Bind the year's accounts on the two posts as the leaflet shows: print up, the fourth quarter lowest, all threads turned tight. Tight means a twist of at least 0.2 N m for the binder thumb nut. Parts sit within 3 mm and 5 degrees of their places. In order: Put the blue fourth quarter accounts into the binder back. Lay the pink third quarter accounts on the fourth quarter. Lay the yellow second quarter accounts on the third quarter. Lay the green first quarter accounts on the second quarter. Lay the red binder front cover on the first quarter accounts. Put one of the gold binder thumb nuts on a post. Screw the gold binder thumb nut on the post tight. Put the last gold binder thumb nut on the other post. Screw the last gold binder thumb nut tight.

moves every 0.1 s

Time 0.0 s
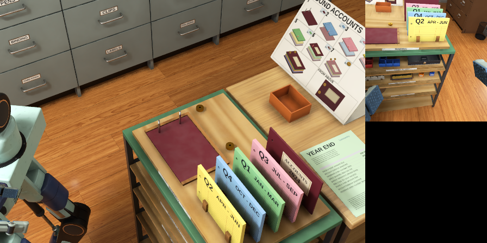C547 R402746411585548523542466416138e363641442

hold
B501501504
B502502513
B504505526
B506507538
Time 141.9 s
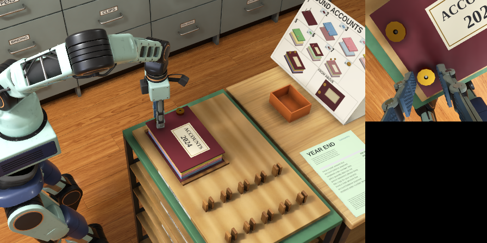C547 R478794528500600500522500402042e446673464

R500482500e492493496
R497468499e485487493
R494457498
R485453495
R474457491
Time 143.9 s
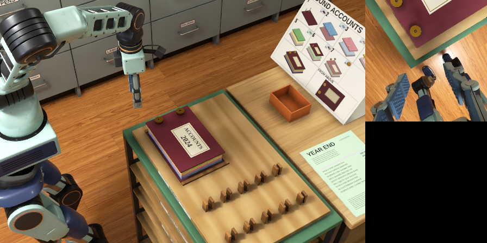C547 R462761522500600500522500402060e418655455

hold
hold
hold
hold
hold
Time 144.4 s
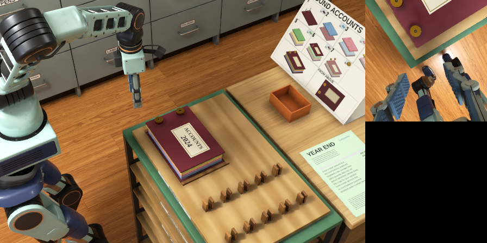C547 R462761522500600500522500402060e418655455

done
